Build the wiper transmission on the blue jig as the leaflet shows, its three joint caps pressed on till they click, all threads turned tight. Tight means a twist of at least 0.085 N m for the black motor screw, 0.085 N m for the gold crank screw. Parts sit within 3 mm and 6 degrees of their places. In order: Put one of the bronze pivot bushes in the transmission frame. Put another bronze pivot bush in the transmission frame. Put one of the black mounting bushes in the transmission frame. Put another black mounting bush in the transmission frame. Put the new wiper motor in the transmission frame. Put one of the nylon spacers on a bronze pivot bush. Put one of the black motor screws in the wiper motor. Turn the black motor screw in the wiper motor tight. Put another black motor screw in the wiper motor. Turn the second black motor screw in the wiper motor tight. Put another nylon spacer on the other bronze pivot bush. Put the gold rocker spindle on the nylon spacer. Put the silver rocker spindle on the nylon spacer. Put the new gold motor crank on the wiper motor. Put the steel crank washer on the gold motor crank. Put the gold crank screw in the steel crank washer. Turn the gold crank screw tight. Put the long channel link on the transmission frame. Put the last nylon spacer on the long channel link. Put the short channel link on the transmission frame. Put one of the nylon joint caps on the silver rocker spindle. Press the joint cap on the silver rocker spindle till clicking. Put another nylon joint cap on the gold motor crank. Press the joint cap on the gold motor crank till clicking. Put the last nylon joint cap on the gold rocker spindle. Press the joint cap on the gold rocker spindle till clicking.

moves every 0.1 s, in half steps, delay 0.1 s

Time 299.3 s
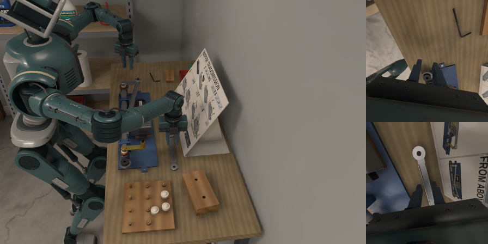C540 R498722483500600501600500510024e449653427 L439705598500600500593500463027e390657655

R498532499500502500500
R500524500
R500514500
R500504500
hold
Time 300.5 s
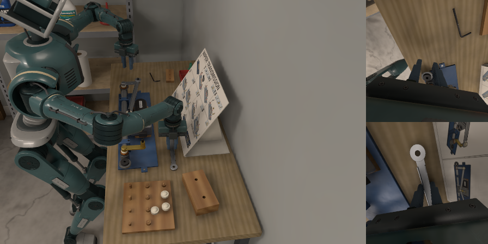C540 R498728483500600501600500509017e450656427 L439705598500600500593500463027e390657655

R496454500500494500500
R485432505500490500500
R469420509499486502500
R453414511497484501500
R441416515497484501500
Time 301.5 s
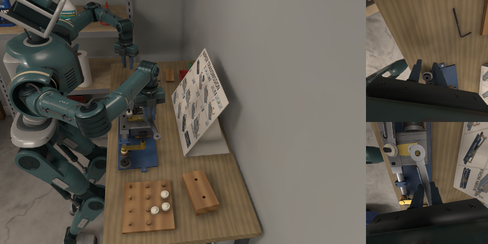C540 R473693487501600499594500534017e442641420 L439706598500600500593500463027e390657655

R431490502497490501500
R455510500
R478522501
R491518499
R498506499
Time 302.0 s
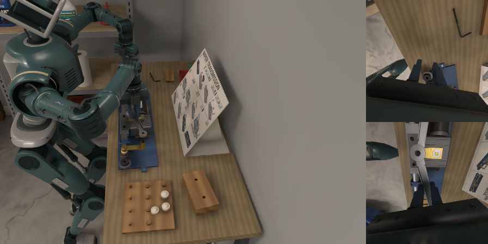C540 R460693488500600497592501539017e439640417 L439705598500600500593500463027e390657655

hold
hold
R499508502500502500500
R497514501
R498514499
R500510500
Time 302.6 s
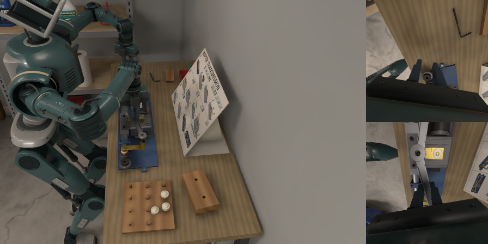C540 R460695488500600497592501538017e439641417 L439705598500600500593500463027e390657655

R500508500
R500510500502500501500
R500516500503500502500
R499520502506500501500
R499514502
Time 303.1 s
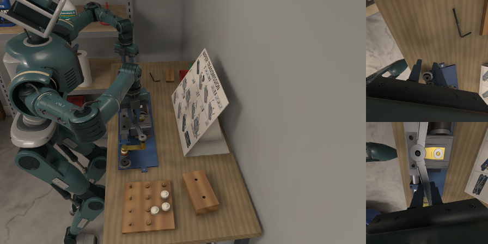C540 R460698487500600498592501538018e439642416 L439706598500600500593500463027e390657655

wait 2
R500508500
hold
R502508501
R503508502
hold
R501508503
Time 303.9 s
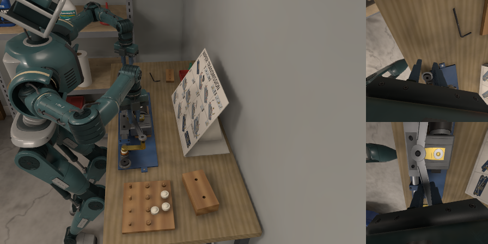C540 R460699488500600500592500539017e439643415 L439705598500600500593500463027e390657655

R498508503
hold
R496508502
R496508500
R494508499
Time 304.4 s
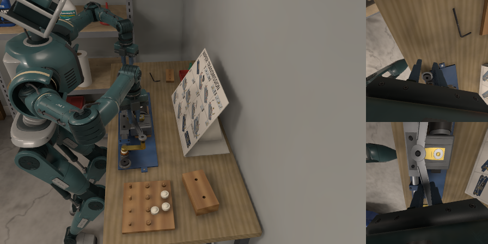C540 R460698488501600500592499539017e439643415 L439705598500600500593500463027e390657655

R495508497
R498508496
hold
R501508498
R504508498
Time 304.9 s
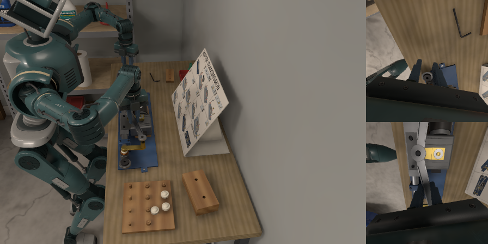C540 R460698487501600501592499538017e438643415 L439705598500600500593500463027e390657655

R503508499
R504508500
R503508502
R502508501
R500508500
hold
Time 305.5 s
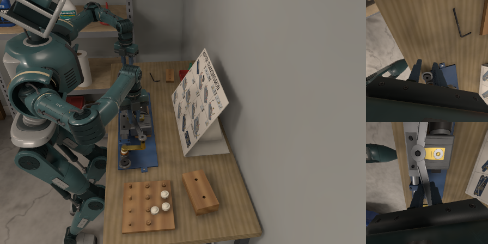C540 R460699487500600500592500538017e439643415 L439705598500600500593500463027e390657655

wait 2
R501508498
R503508499
R504508500
R505508503
R507508504
R504508505
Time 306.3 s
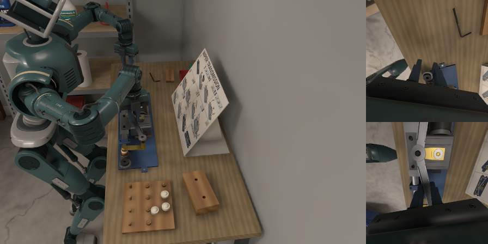C540 R460699488499600500592500539017e439643415 L439705598500600500593500463027e390657655

R501508506
R500508504
R497508505
R495508504
R493508503
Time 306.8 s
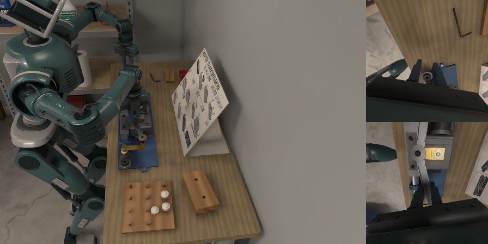C540 R460699488500600500592500539017e439643415 L439705598500600500593500463027e390657655

R493508500
R491508499
R492508497
R493508496
R495508497
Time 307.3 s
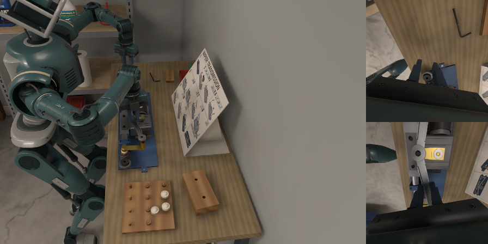C540 R460698487501600501593499538017e438643415 L439706598500600500593500463027e390657655

R496508495
R499508494
R500508496
R505508496
R507508497
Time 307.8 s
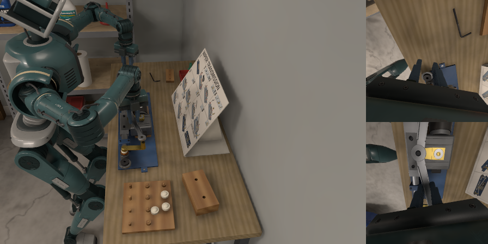C540 R460699487500600501592499538017e438644414 L439705598500600500593500463027e390657655

R507508500
R507508500
R506508501
R503508502
hold
R502508501
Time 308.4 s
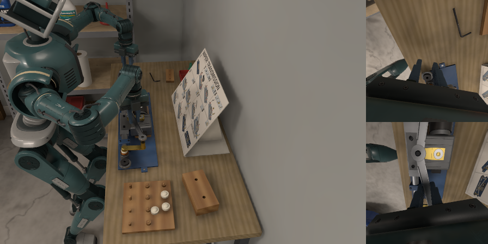C540 R460699488499600501592500539017e439644415 L439705598500600500593500463027e390657655

R500508500
hold
R500508500
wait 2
R500500500e499492502
R500492500
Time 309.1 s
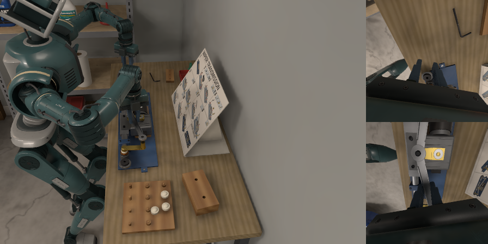C540 R460698488500600501592500539017e439644415 L439705598500600500593500463027e390657655

R500484500
R500482500
R500488500
hold
hold
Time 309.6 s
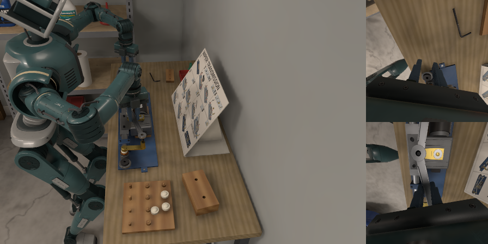C540 R460696488500600501592500538017e438642415 L439705598500600500593500463027e390657655

hold
R500496500503500502500
R502492501507500504500
R502492501508500503500
R499494502506500501500
R499496502
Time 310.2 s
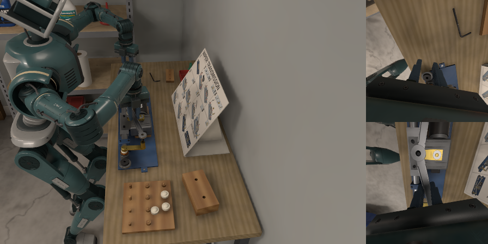C540 R460694488498600505592500538017e437642414 L439705598500600500593500463027e390657655

R500498500
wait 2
R498506499497498501500
R498512499
R498514499
R500510500498500499500
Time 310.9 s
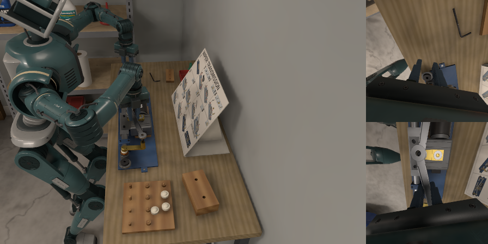C540 R460695488497600505592501539017e437643414 L439705598500600500593500463027e390657655

R500508500500500500500
R500510500502500501500
R500512500505500503500
R498516499
R498512499504500500500
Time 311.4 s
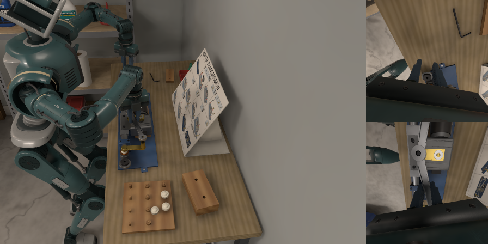C540 R460698488497600506592501539018e437644413 L439705598500600500593500463027e390657655

hold
hold
R500508500501500503500
R502508501
hold
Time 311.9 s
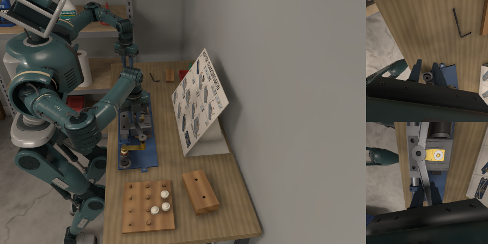C540 R460698488497600507592500539017e437645413 L439705598500600500593500463027e390657655

R503508502
hold
R501508503
R498508503
R496508502
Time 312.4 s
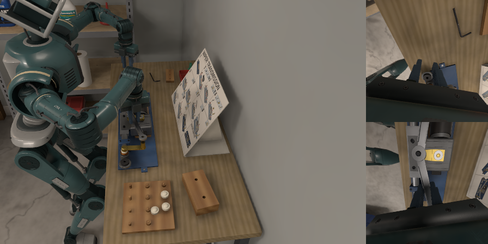C540 R460698488496600507592501539017e437645413 L439705598500600500593500463027e390657655

R494508501
R494508499
hold
R495508497
R498508496
